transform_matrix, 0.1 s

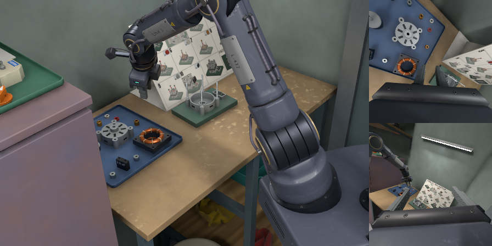R 348 -121 489, 55 83 -7, 78 -48 39, 110. L 496 439 158, 37 -4 -93, 80 -50 34, 25. Base. Camera -668 588 857, 80 -18 -58, -25 -97 -5
right matrix: -0.294 0.783 0.547 0.348 0.271 -0.481 0.834 -0.121 0.917 0.394 -0.071 0.489; gripper: 0.110
left matrix: 0.476 0.799 0.368 0.496 0.866 -0.498 -0.039 0.439 0.152 0.337 -0.929 0.158; gripper: 0.025
base: 0.000 0.000 0.000

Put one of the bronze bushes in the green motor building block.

right matrix: -0.295 0.783 0.547 0.348 0.270 -0.480 0.834 -0.121 0.916 0.394 -0.070 0.489
left matrix: 0.589 0.751 0.298 0.515 0.787 -0.617 0.001 0.451 0.185 0.234 -0.954 0.133
